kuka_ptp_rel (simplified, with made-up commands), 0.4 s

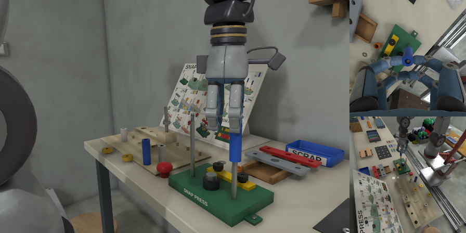R joints 3 4 132 1 43 140, 656 -19 976, 0 1 -100, -81 -59 -1, 15, tips 18 -15 131, 18 16 130, -18 6 131, -18 -5 131. Torso joints 374. Camera 325 -316 1104, 57 79 -22, 81 -59 -2

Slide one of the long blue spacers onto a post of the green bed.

PTP_REL {A1 0.10, A2 5.52, A3 2.93, A4 0.13, A5 -8.45, A6 -0.27}
GRIP(0.6)
